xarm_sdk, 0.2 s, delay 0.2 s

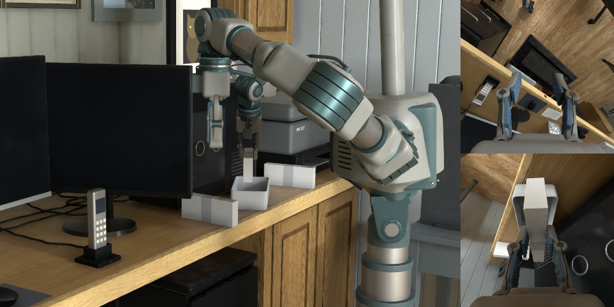R 376 -405 994, 3 -33 -94, 100 8 0, 26. L 382 303 1161, 0 0 -100, -21 98 0, 50. Base. Camera 195 1702 1405, 11 -98 -19, -99 -11 1
right.set_servo_cartesian([375.8, -404.9, 994.5, -180.0, 19.6, 94.8])
right.set_gripper_position(231)
left.set_servo_cartesian([382.5, 303.3, 1161.0, 180.0, 0.3, -167.7])
left.set_gripper_position(447)
base.move(0.0, 0.0, 0.0)

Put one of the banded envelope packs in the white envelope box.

right.set_servo_cartesian([382.3, -431.1, 994.4, -179.9, 20.3, 91.4])
right.set_gripper_position(1)
left.set_servo_cartesian([382.6, 303.2, 1160.8, 180.0, 0.2, -167.7])
base.move(0.0, 0.1, 0.0)
